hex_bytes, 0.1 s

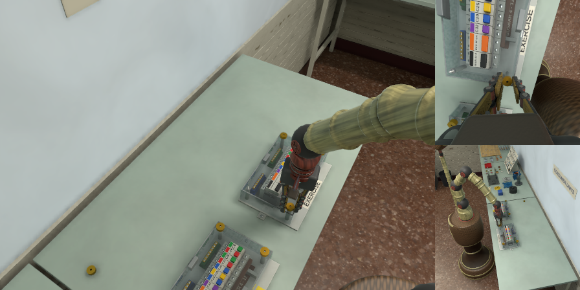R 219 890 570, 0 100 1, 94 0 -35, 23. Base. Camera 975, 0 74 67, 100 0 0

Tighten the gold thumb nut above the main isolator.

8008008008007FEA9ADA1800800800
